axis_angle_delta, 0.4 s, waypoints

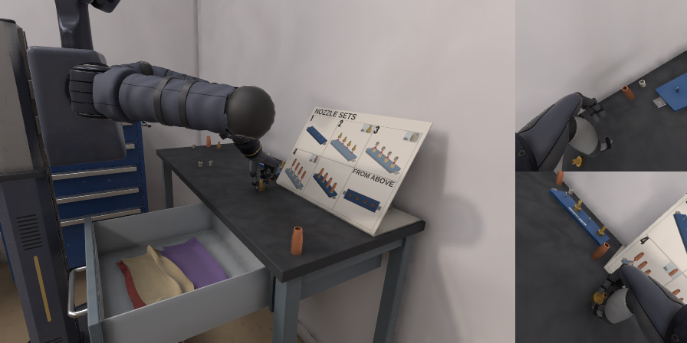R 514 -178 815, 0 0 -100, 98 20 0, 8, tips 15 30 124, 15 63 125, 7 44 68, -9 40 60, -21 40 54. L 674 293 903, 0 -1 -100, -100 -7 0, 36, tips 15 -21 125, 24 -73 126, 6 -72 125, -10 -40 66, -21 -39 60. Base. Camera 4 -938 1147, 52 80 -30, 84 -54 3

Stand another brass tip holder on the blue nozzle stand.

right position: 0.0 0.0 -0.1; rotation: -0.59 0.80 0.12 0.1; gripper: 0.0; thumb: 0.1 1.1 -0.3; index: 0.2 -1.1 -0.3; middle: 0.0 0.0 -0.4; ring: -0.1 0.1 -0.3; little: 0.0 0.1 -0.3
left position: -1.1 9.6 -0.1; rotation: 0.02 0.01 1.00 9.2; thumb: 0.0 0.0 0.0; index: 0.0 0.1 0.0; middle: 0.0 -0.1 0.0; ring: 0.0 0.0 0.0; little: 0.0 0.0 0.0
base: 0.0 0.0 0.0
